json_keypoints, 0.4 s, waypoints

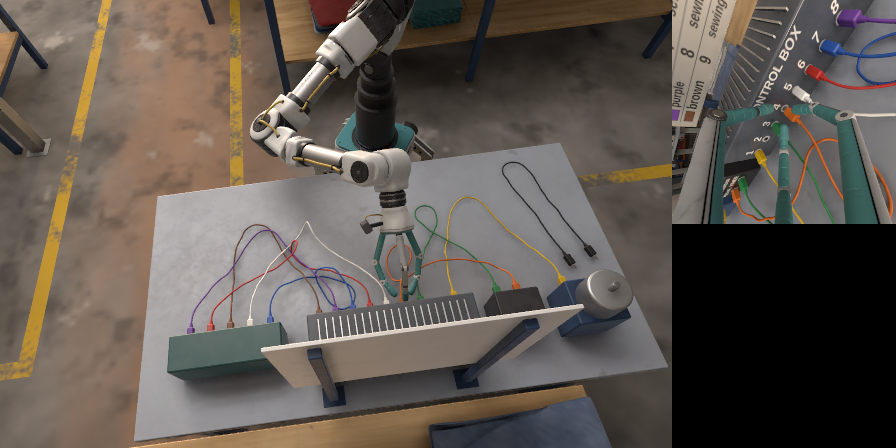R 429 -766 79, 45 -65 -61, -35 50 -79, 31, tips 0 -25 201, 18 10 200, -18 10 200. Base. Camera 505 -1121 1039, -27 40 -87, 88 47 -6
{"arm": {"points": [374.8, -688.3, 153.0, 438.4, -778.6, 99.5, 420.4, -752.9, 59.1], "thumb": [0.0, -24.5, 200.7], "index": [17.8, 9.9, 199.6], "middle": [-18.3, 10.4, 200.1]}, "base": [0.0, 0.0, 0.000]}

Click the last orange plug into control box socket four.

{"arm": {"points": [378.1, -689.0, 139.2, 439.9, -777.8, 82.8, 424.3, -755.3, 47.9], "thumb": [0.0, -17.1, 199.8], "index": [14.8, 8.9, 199.6], "middle": [-14.3, 8.3, 200.1]}, "base": [-0.1, 0.3, 0.000]}
